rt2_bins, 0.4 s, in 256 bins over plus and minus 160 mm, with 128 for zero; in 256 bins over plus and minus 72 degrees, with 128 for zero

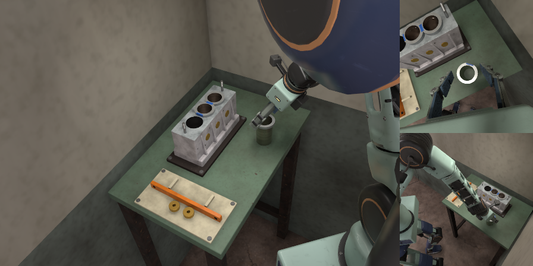R 546 17 906, 41 24 -88, 51 -86 0, 79. Base. Camera -188 311 1643, 70 -9 -71, -23 -97 -10

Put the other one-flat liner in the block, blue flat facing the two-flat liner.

0 128 128 127 128 128 128 171 128 128 128
